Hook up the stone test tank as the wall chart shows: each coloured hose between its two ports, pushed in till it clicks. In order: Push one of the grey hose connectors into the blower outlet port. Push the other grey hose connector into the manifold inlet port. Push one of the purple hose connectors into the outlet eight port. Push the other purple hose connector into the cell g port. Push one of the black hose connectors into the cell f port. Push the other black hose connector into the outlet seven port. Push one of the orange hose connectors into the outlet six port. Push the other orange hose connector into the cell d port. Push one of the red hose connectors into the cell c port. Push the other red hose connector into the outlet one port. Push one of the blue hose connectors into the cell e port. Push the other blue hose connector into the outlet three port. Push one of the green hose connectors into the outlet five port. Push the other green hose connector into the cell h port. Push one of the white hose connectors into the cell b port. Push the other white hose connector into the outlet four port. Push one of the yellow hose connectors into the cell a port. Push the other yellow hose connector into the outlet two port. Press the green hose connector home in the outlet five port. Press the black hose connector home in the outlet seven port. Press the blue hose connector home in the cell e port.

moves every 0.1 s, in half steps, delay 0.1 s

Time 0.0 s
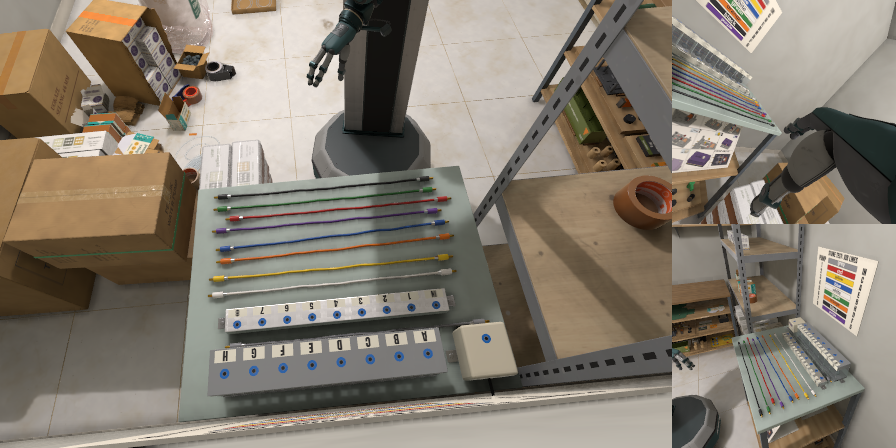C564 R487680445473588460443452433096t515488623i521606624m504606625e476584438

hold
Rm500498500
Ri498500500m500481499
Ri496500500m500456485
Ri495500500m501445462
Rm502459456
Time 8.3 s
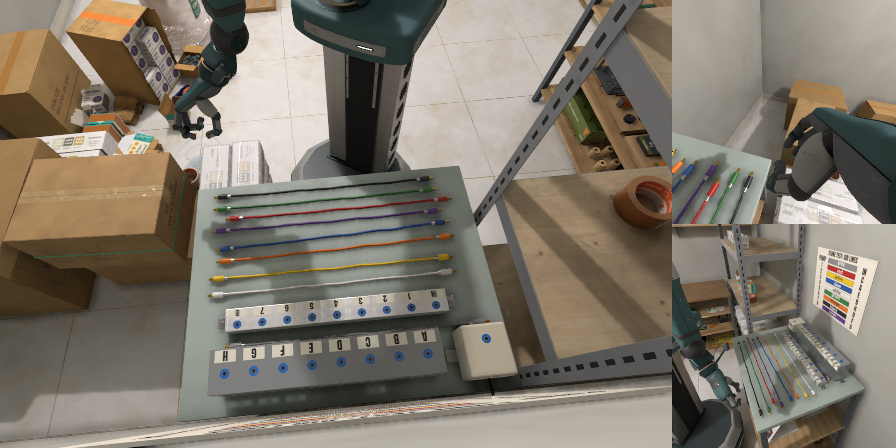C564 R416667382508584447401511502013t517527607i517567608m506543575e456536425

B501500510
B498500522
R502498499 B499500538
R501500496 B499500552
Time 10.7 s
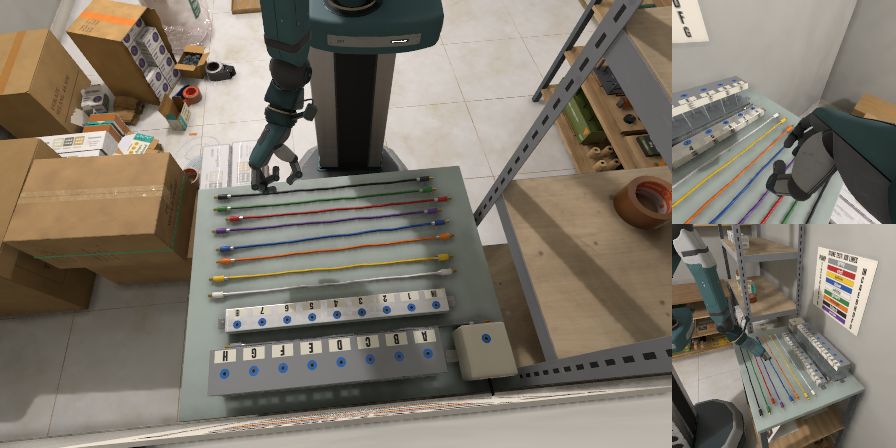C564 R466667350532584456411511455013t517527607i517567608m506543575e482536407

hold
hold
hold
Ri504490503
Ri504496504
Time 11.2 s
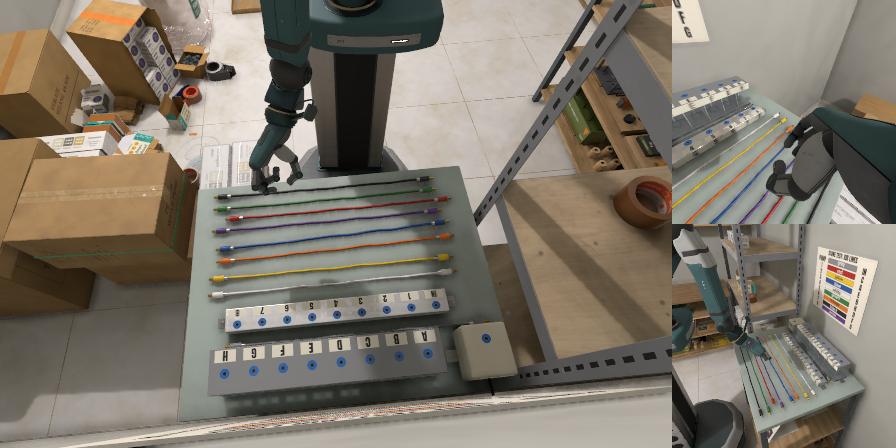C564 R466667350532584456411511455013t517527607i517567608m506543575e482536407

Ri502501505
Ri500504505
Ri500504505
Ri500503505
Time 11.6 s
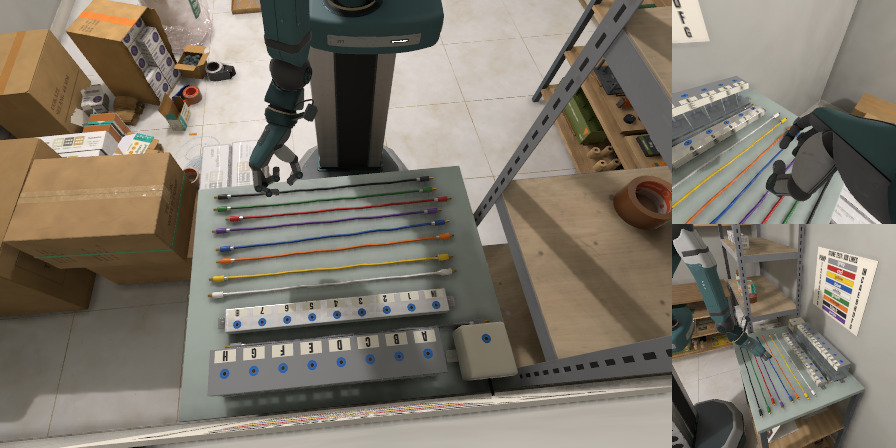C564 R466667350532584456411511455012t517527607i520566615m506543575e482536407

Ri500505504
Ri500505504
Ri500506504
Ri500506503
Ri500506503
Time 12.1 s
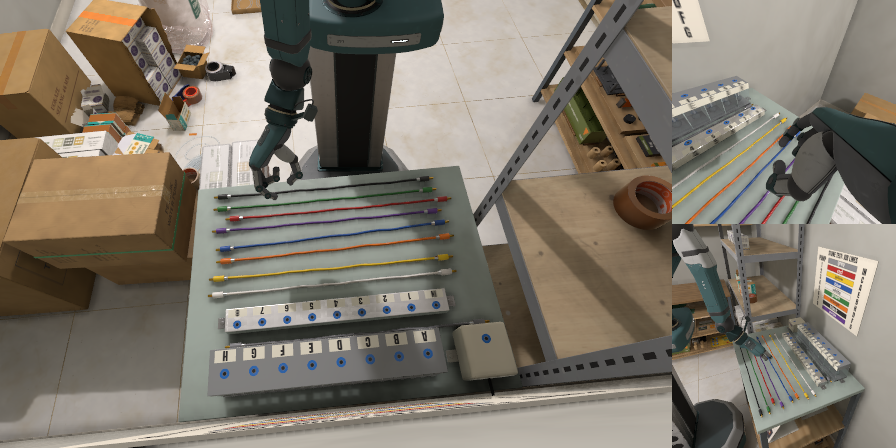C564 R466667350532584456411511455016t517527607i521573621m506543575e482536407

Ri500507503
R508500498501496502500i500506502
R542504488504480507500i500507502
R581510476506462513500i500507501
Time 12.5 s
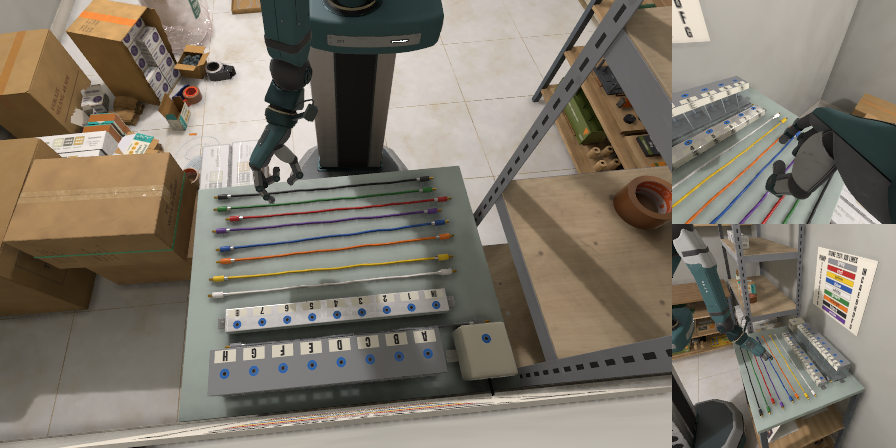C564 R468667349533585458412510453021t517527607i521582625m506543575e483536406

R599512469507454517500i500507501
R604512465507452517500i500507501
R606512465507450517500i500507500
R608512462507450517500i500508500
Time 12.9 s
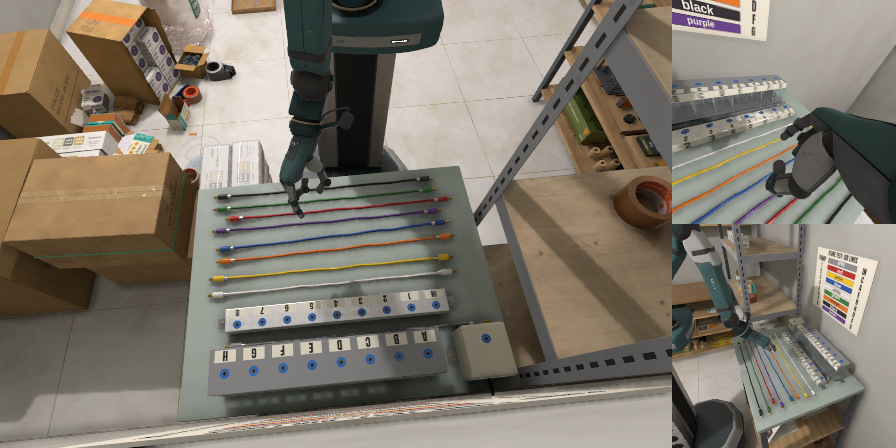C564 R487670343534590474432504427025t517527607i521592627m506543575e493537401

R607510460505452517500i500508499
R607510458503452518500i500509498
R609510458503452516500i500507498
R608510456503454516500
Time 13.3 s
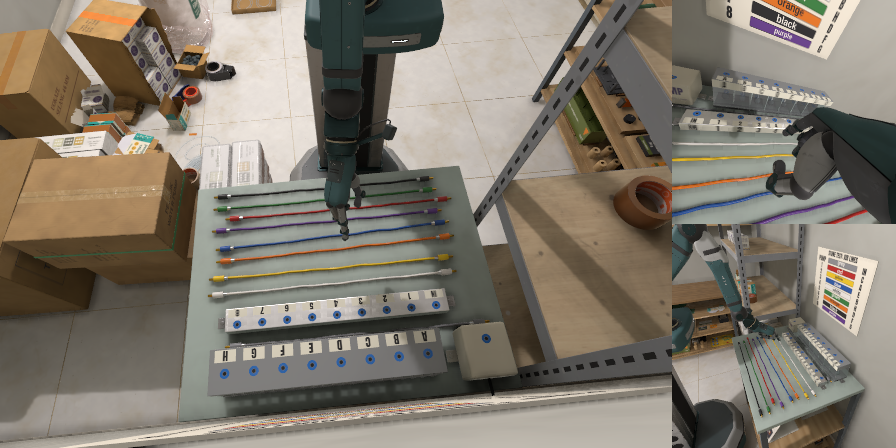C564 R506672336529595487458500409030t517527607i521601626m506543575e501539398

R607510454501456516500
R606510455499456517500
R604510455499458517500
R603508453499460517500
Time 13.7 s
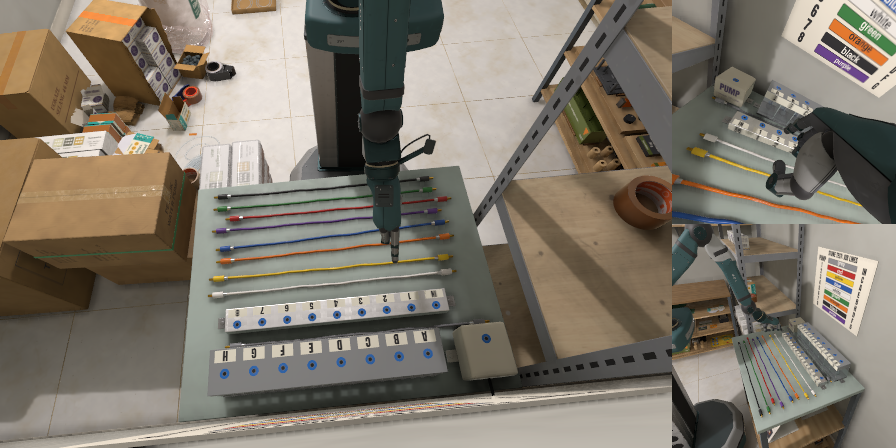C564 R527674327519598496490498401032t517527607i521605624m506543575e511544394

R602508451499460517500
R598512451497460518500
R583518455496466516500
R567524460497474511500
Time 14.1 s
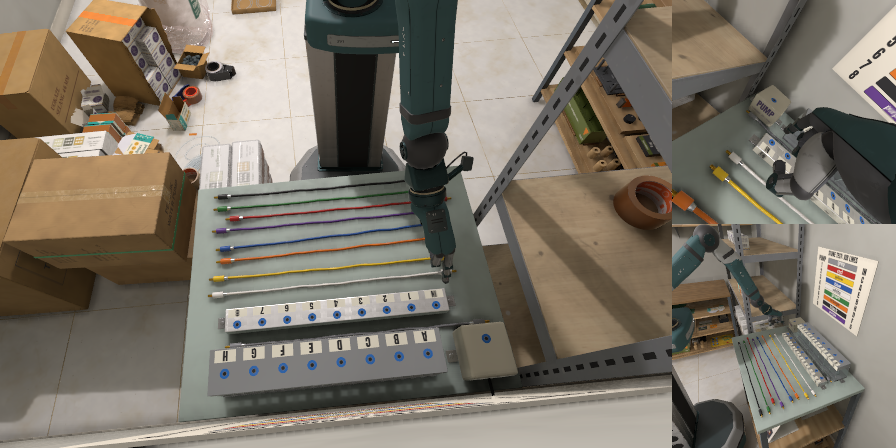C564 R547677316506600499520498402032t517527607i521605624m506543575e521551390

R554530463499486504500
R544536466498492501500
R538542466
R532546468500496500500
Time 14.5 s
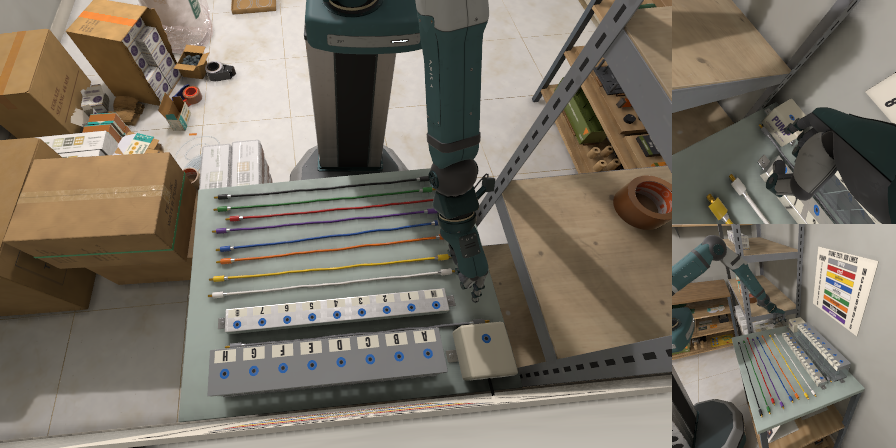C564 R559684307501600498533498406032t517527607i521605624m506543575e528563383

R526550467500498500500
R520548469
R511530482
R505510494
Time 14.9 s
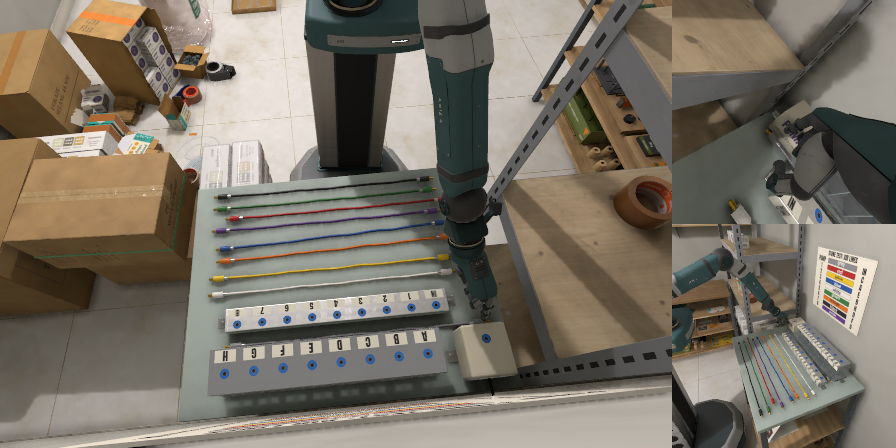C564 R564693301501600499534499406032t517527607i521605624m506543575e531573379

hold
Ri501503499
Ri501504499
Ri501505498
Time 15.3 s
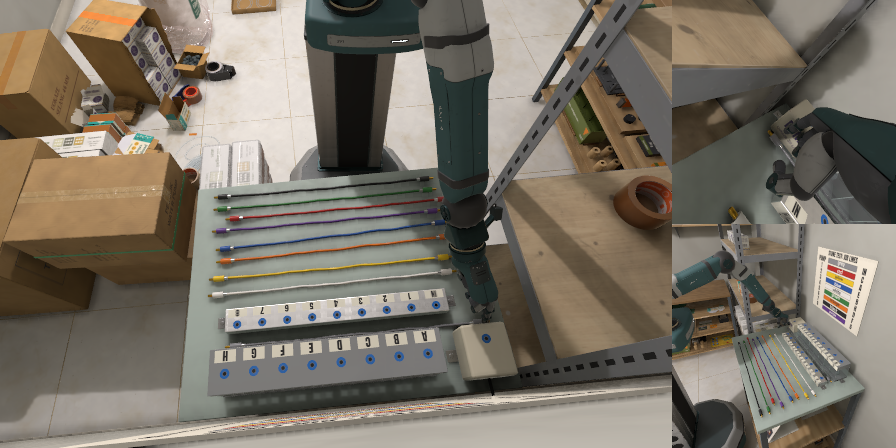C564 R565695300501600499534498406032t517527607i522605624m506543575e531574379

R499500498i501506498
hold
R499502498i500507497
R496514495
R494528493i498507497
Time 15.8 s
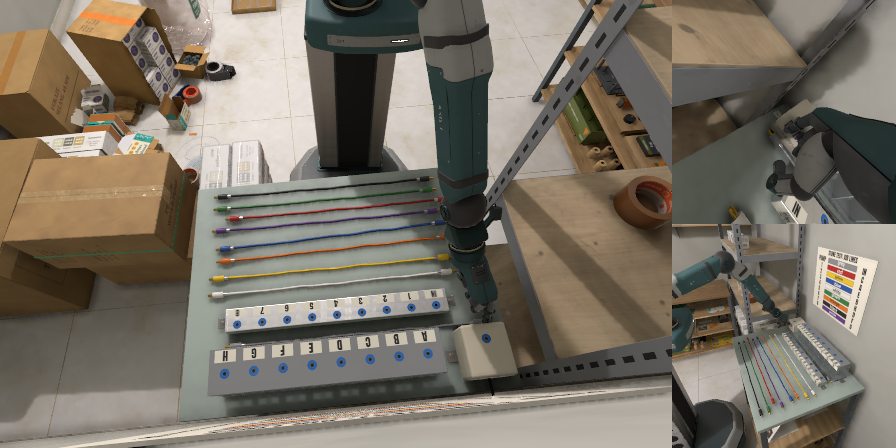C564 R565696300501600498534498406032t517527607i522605624m506543575e531575379

R494532493i497502499
R496526495i496498501
R496518501i497493502
R495514510500500500500i499491503
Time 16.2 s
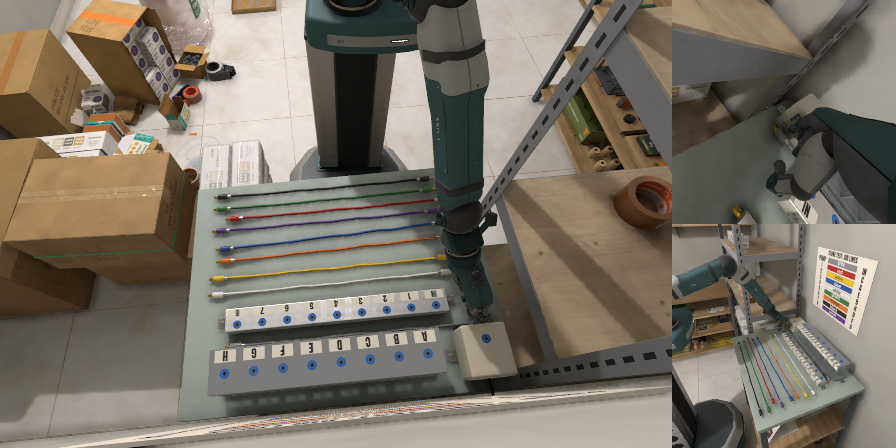C564 R564701300501600498534498406031t517527607i519603625m506543575e531579377

R492510523i501492502
R489510532i503492503
R488510537i504493502
R490510536i504496501
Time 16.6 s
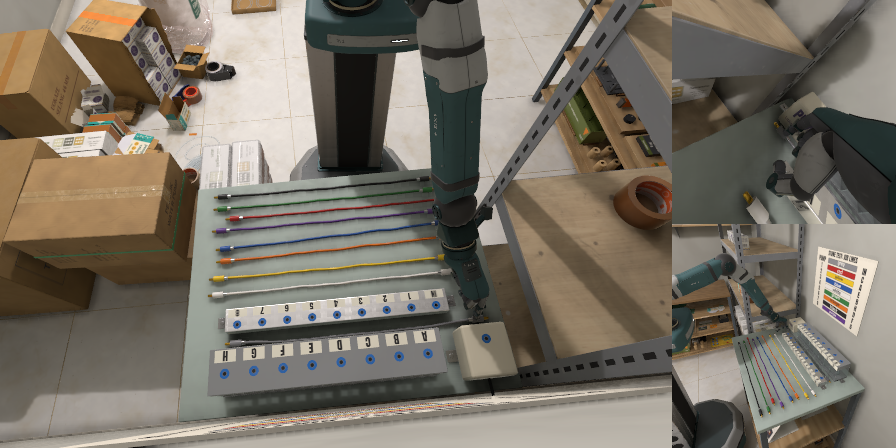C564 R563701304502600496535496406030t517527607i521601626m506543575e531577378

R490508530505498503500i503503499
R493500519i500512497
R499490502i498512497
R504482484500500500500
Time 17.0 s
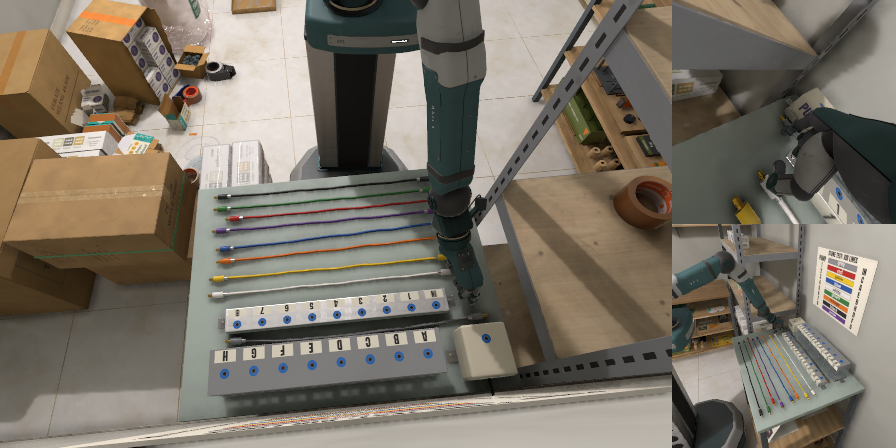C564 R562702310501600498535498406030t517527607i523601626m506543575e531575379

R507474475i498503499
R506472477
R504480486
R501492496
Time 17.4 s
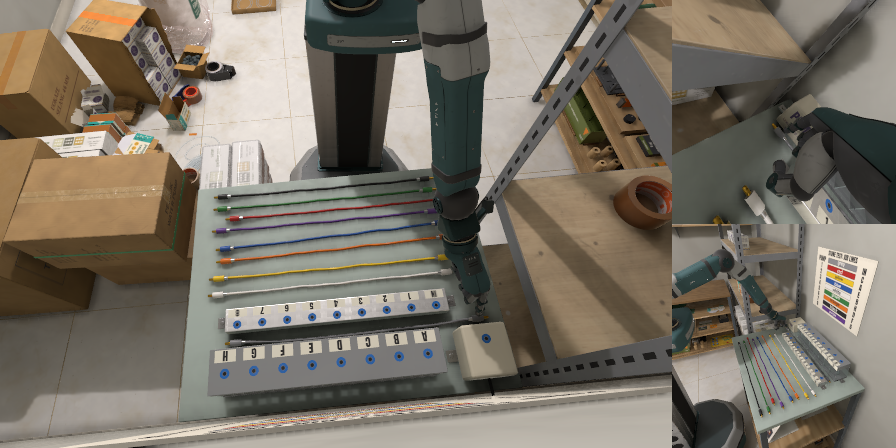C564 R563696305501600498535498406032t517527607i521606624m506543575e531573379

hold
hold
hold
hold
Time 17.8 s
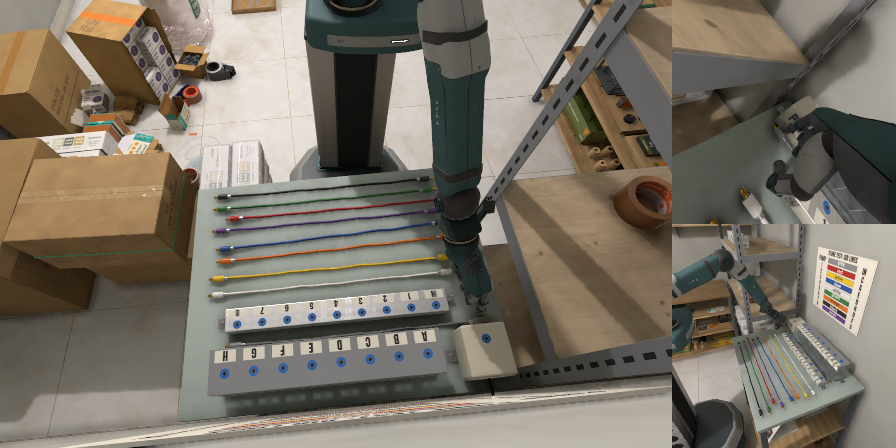C564 R563696305501600498535498406032t517527607i521606624m506543575e531572380

R498500501
hold
hold
hold
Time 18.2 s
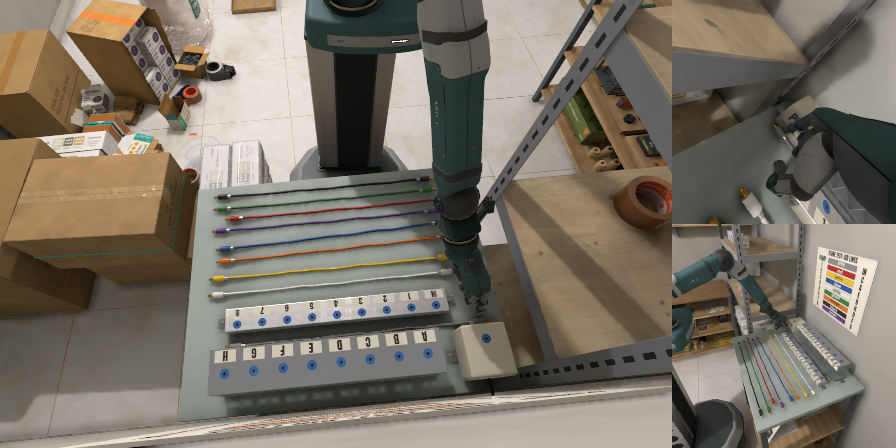C564 R563696305501600498535498406032t517527607i521606624m506543575e531572380

R510502493497494503500t500499500i495497501
R520504484495490504500i494488501
R525506480493486506500
R526504482493486506500i498487497
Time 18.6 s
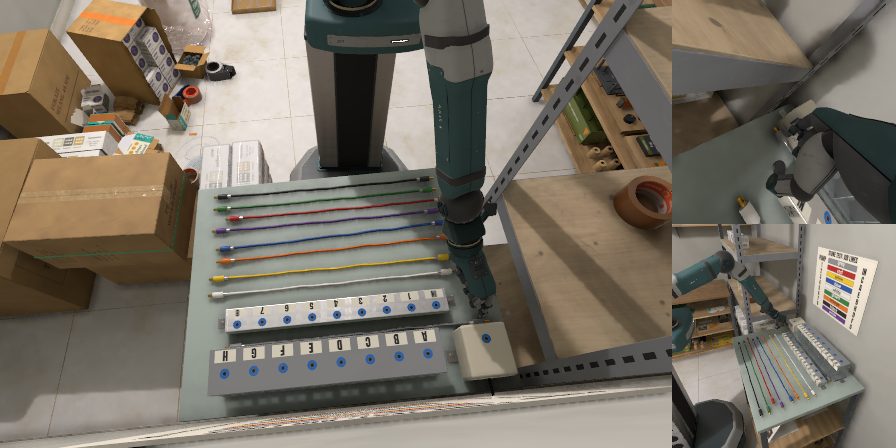C564 R566697302498600495541496409028t517527607i515595625m506543575e532575379

R516502489495492504500i499488490
Ri501486483
Ri501489486
Ri501491492
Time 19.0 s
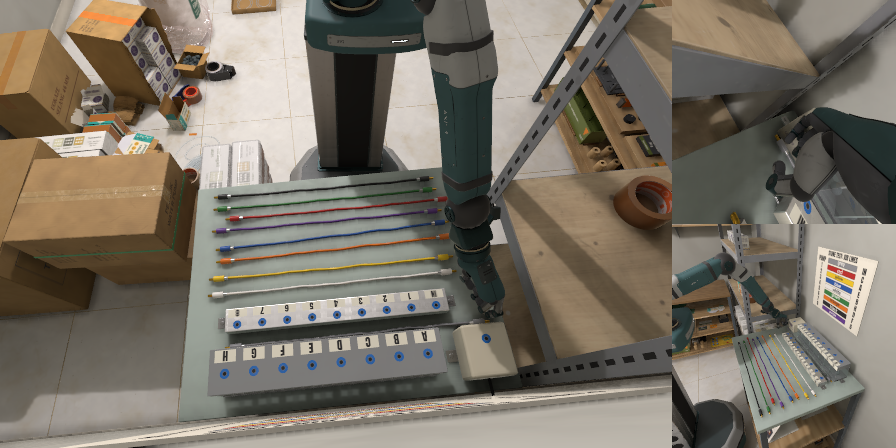C564 R568697300497600493545495411020t517526607i516579612m506543575e533577379

Ri501490498
Rt500500499i500498499
Rt501509497i501493497m500500497
Rt500499499i501497499m500500499
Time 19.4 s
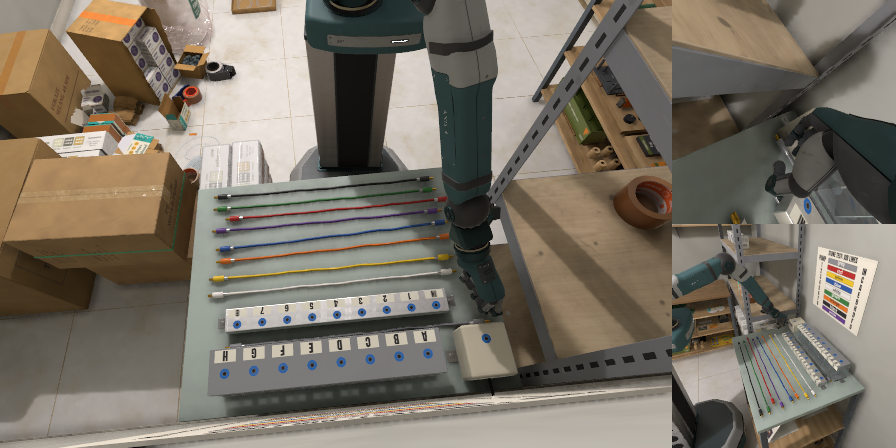C564 R568697300497600493545495411016t517527606i517571607m506543574e533577379

Rt501506498i502489497m500500498
Rt500496502i500500502m500500502
Rt500497501i503490503
Ri503497504
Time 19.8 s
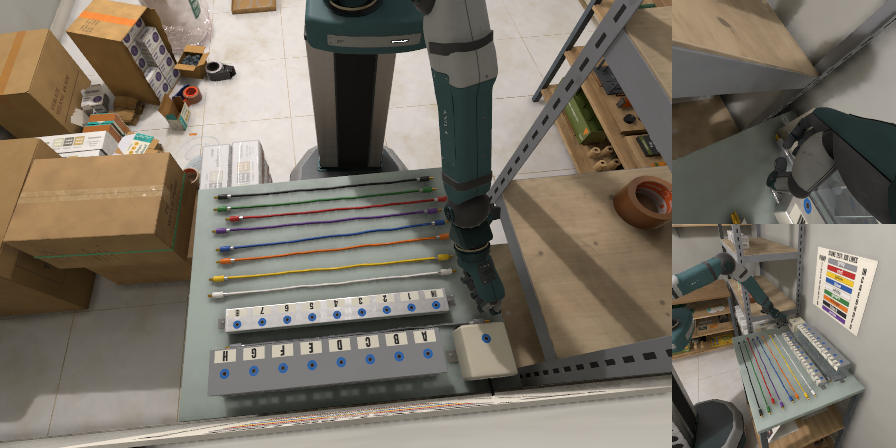C564 R568697300497600493545495411010t517528606i519564608m506543574e533577379

Ri502503505
Ri500505505
Ri500504505
Ri500502504
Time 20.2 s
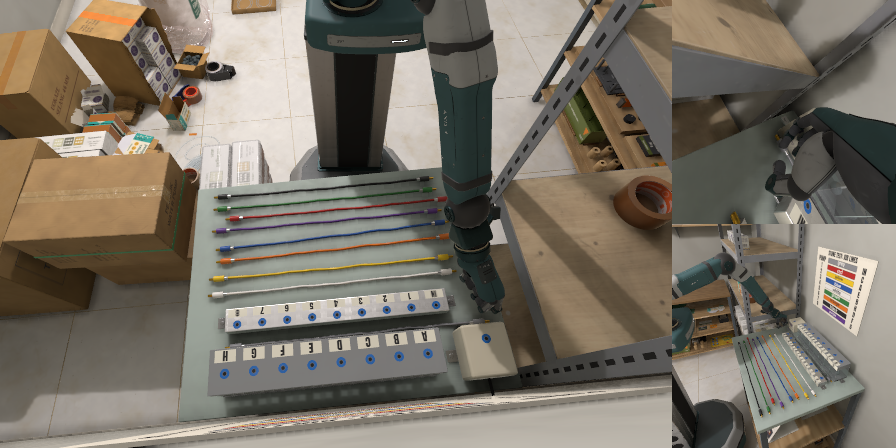C564 R568697300497600493545495411013t517527606i521566615m506543575e533577379

Ri500504504
Ri500505504
Ri500505504
Ri500505503
Ri500505503
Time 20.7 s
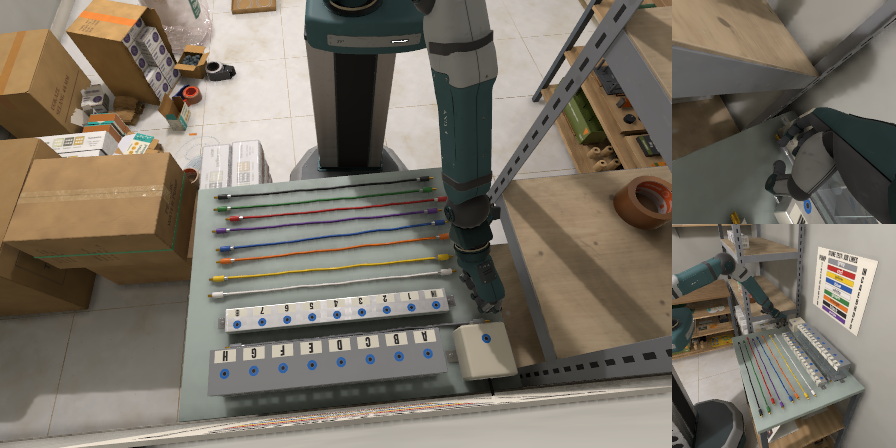C564 R568697300497600493545495411016t517527606i521572620m506543575e533577379

Ri500505503
Ri500505503
R494496502503504497500i500506502
R478488502508516493500i500506502
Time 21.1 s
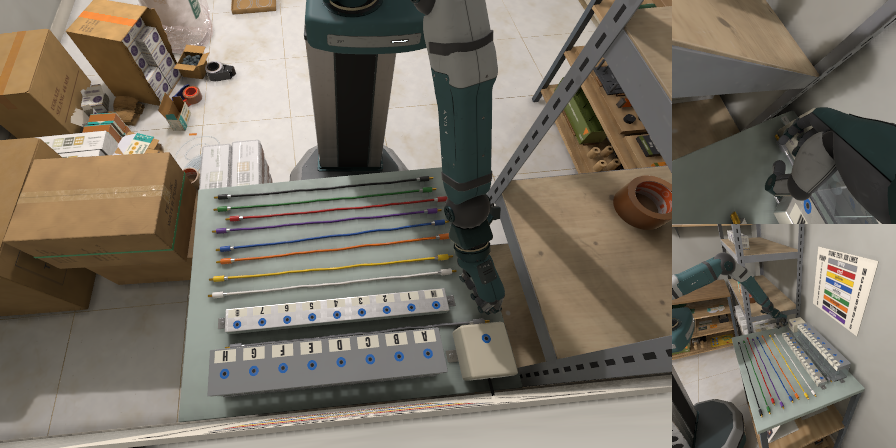C564 R568697300497600493544495410020t517526606i521578624m506543575e533577379

R471484502510520491500i500507502
R484490501507512494500i500506501
Ri500507501
Ri500507500
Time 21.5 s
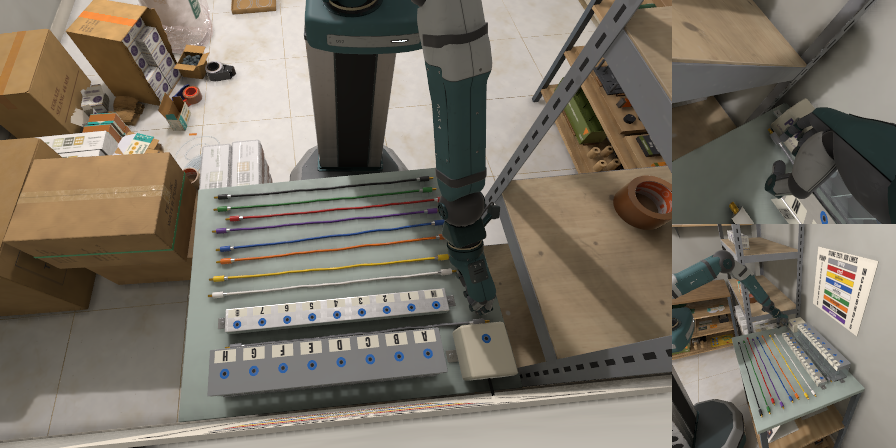C564 R564695301501600498535498406024t517526606i521587626m506543575e531574379

Ri500506500
Ri500506500
Ri500505500
Ri500505500
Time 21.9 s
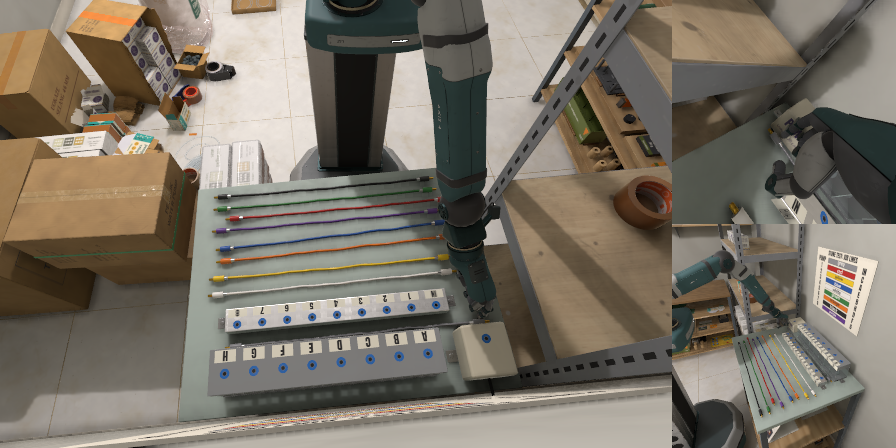C564 R564695301501600498535498406029t517526606i521596626m506543575e531574379

Ri500506499
R500504494i500507498
R503516482i500506498
R504524478
R502524487i500503499
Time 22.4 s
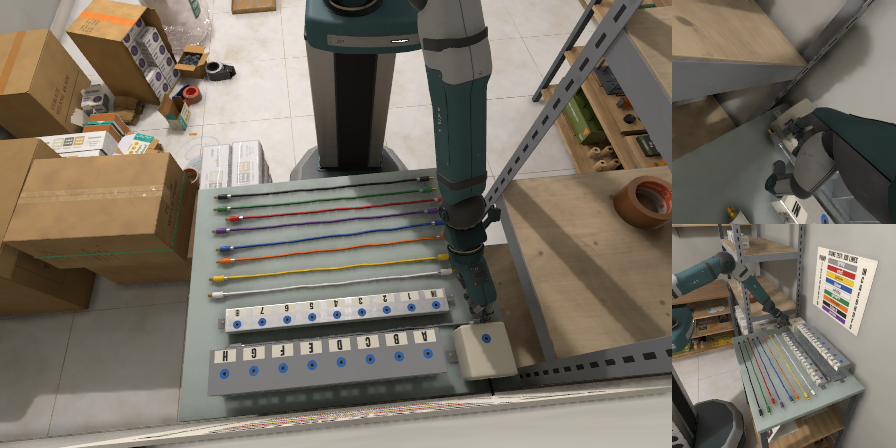C564 R565697299501600499535498406031t517526606i521601626m506543575e531578378

R499520496i500505499
R497518503i499506498
R494512514i499508498
R491508526i498512496
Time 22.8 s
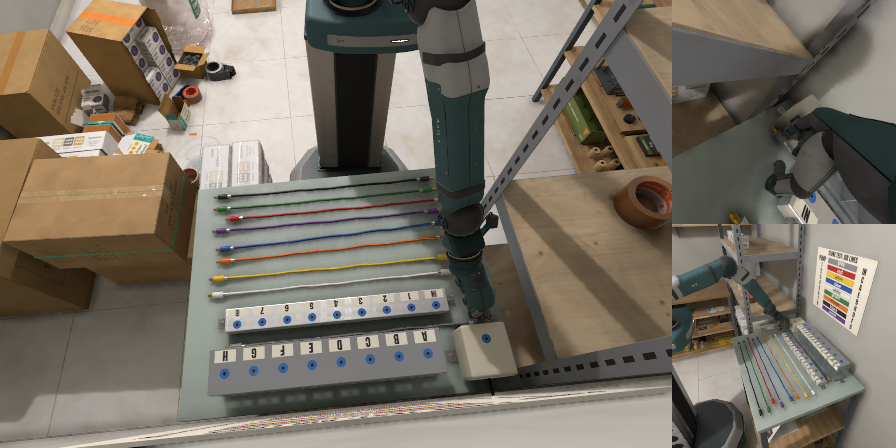C564 R565700299501600498535498406030t517526606i521599626m506543575e531580377

R489506534i499514494
R490502538i500511495
R492502536i501502499
R493500533501498502500i502494503
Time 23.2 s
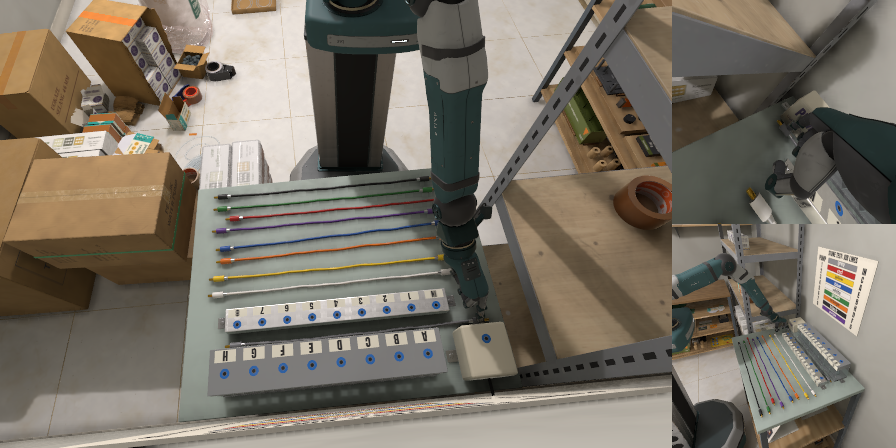C564 R563701305501600498535497406038t517526606i520615620m506543575e531577378

R494496523i501491504
R499488498i500493503
R506480477502502499500i500496502
R508470471i500498501
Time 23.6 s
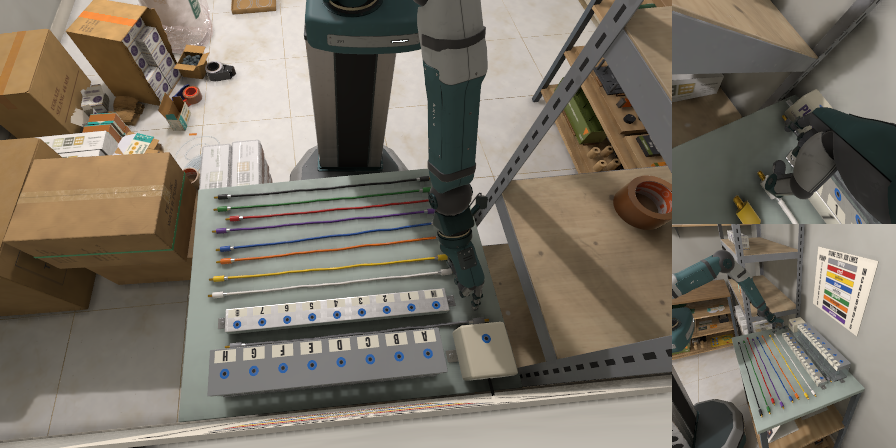C564 R562700308501600498536498407034t517526606i521608623m506543575e531574379

R506470479500500500500
hold
R499496498
hold
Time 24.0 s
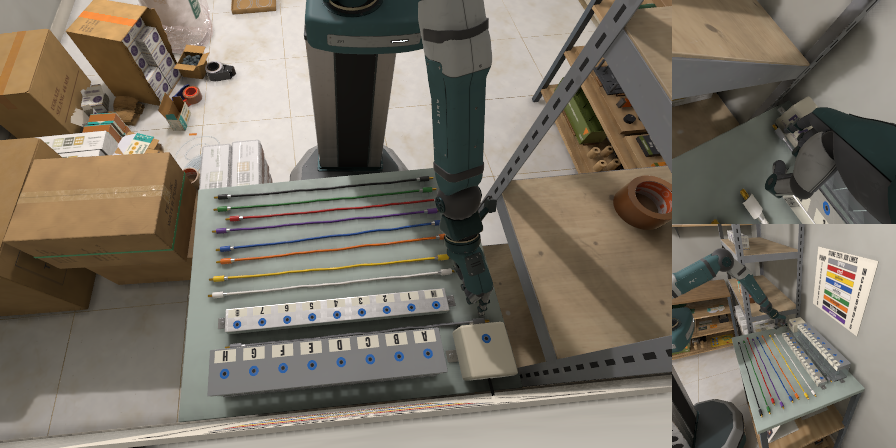C564 R563695305501600498535498406033t517526606i521606624m506543575e531572380

hold
R510504493497494503500i494490501
R518506484493488504500i494488501
R524508481493488506500i495488500
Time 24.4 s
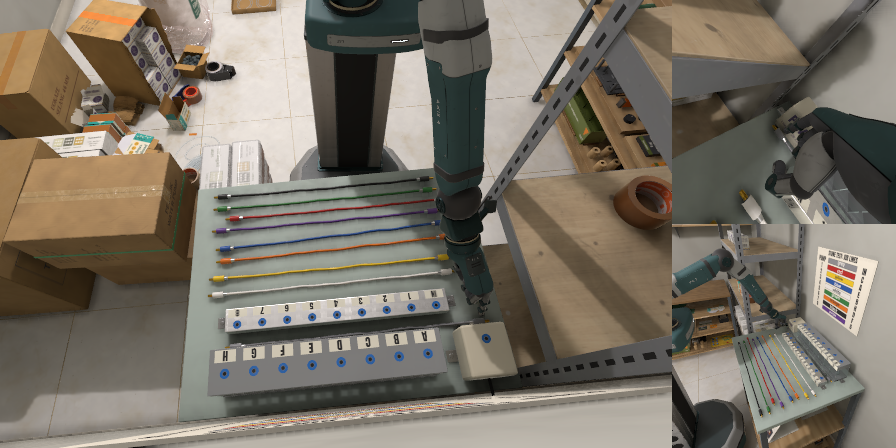C564 R564696304500600497537498407032t517526606i520603625m506543575e531573380

R522506483493488506500i499488491
R514502490495492504500i500487486
R505500496t500497501i501488484
Ri501490490
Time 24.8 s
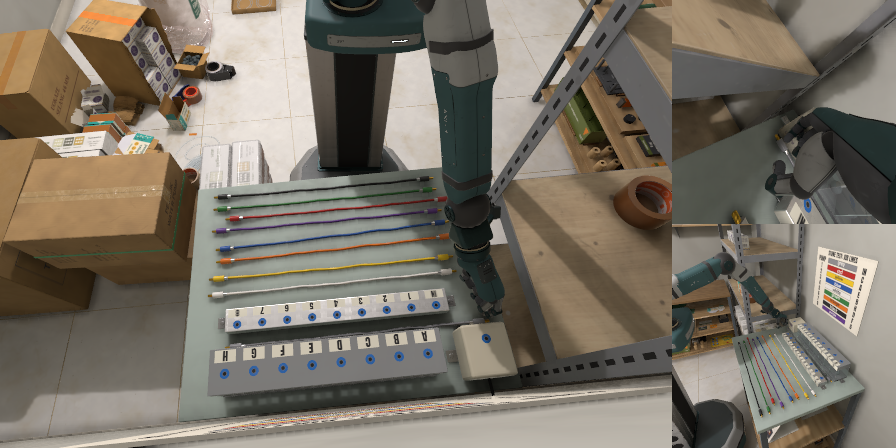C564 R568697301497600493545495411022t517527606i516583617m506543575e533576379

Rt499497500i501490496
Rt499498500i501491499
Rt500507498i500497498m500500498
Rt500502500i500497500m500500499
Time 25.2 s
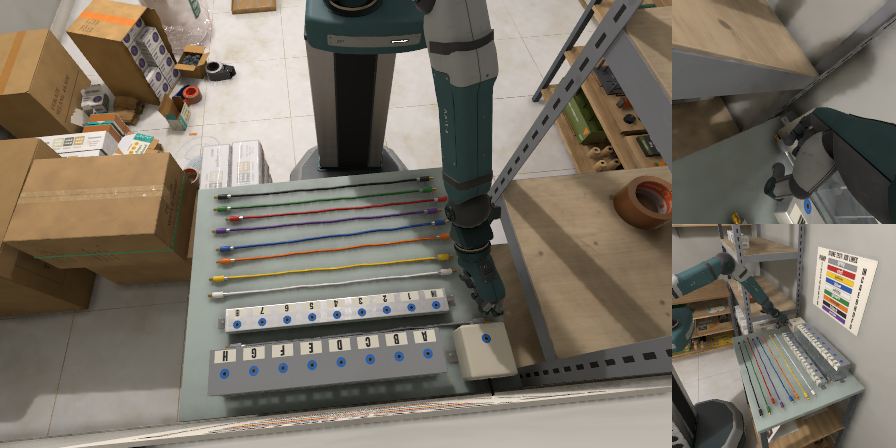C564 R568697300497600493545495411018t516523606i517569608m506543575e533576379

Rt501502500
Rt501502499i501493498
Rt502513495i503485493m500500497
Rt501514494i504490503
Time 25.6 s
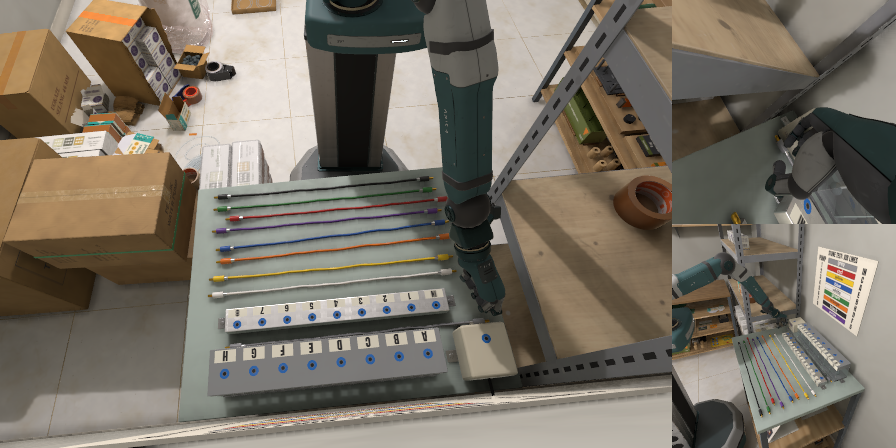C564 R568697300497600493545495411013t517527606i517567607m506543574e533576379

Ri503498505
Ri501509507
Ri500507506
Ri499505505
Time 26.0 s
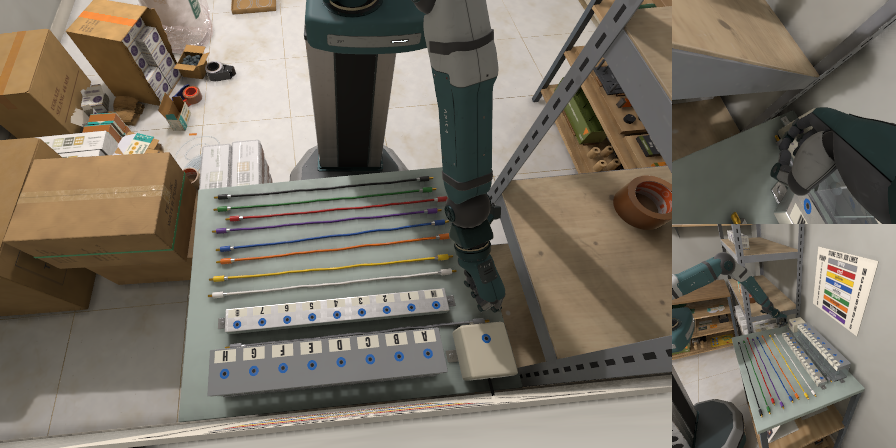C564 R568697300497600493545495411000t518541600i521562611m506543571e533576379

Ri500503504
Ri500504504
Ri500504504
Ri500505504
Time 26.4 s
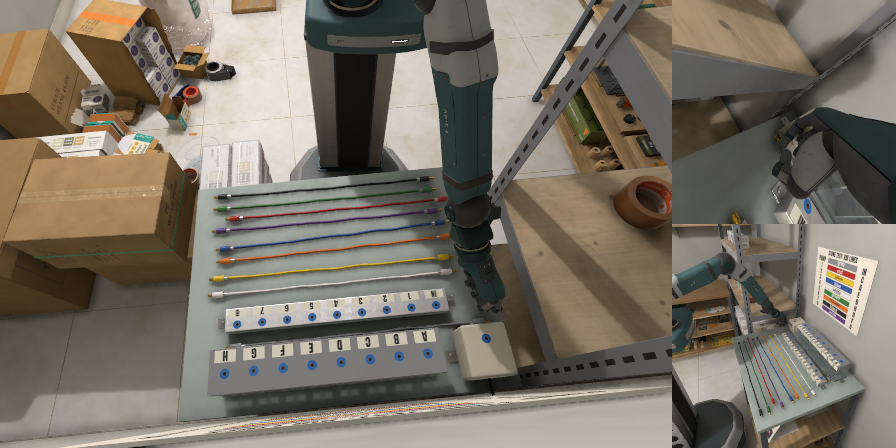C564 R568697300497600493545495411000t518541600i521569618m506543571e533576379

Ri500505504
Ri500505503
Ri500506503
Ri500506503
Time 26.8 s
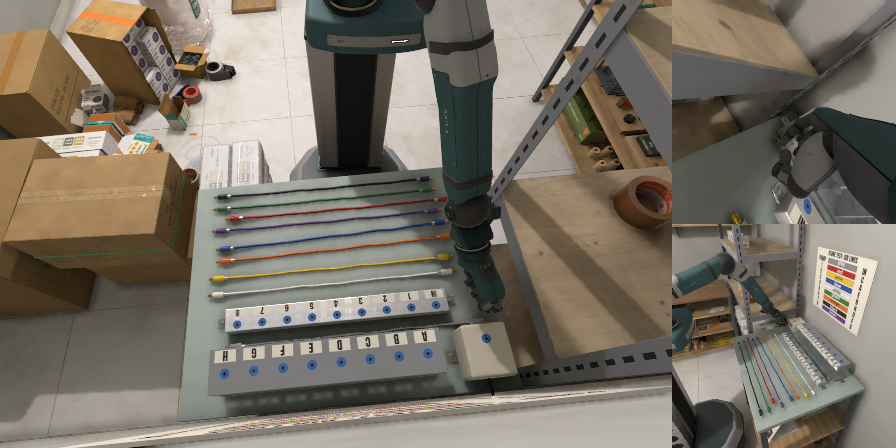C564 R568697300497600493545495411003t518541600i521575622m506543571e533576379

R498494515i500506502
R497482553503504495500i500506502
R496470587504506493500i500507502
R496466599506506492500i500506501
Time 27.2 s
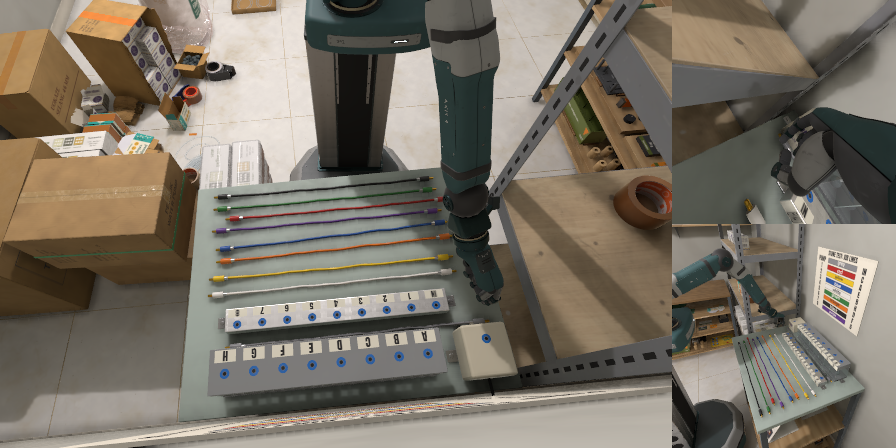C564 R568694308499600494543495410007t518541600i521583625m506543571e533572381

R496468599506506492500i500507501
R498468599506506492500i500507500
R498468599508506491500i500506500
R496466601508506491500i500506500
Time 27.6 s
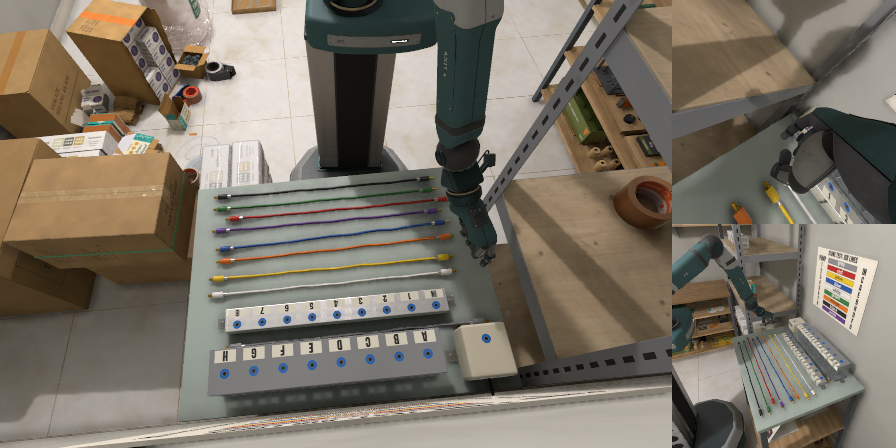C564 R567686331506600498538495408012t518541600i521593626m506543571e533555391

R498472599508504491500i500506500
R504488593507506490500i500506499
R512508571508506491500i500507498
R520534532505502496500i500507498
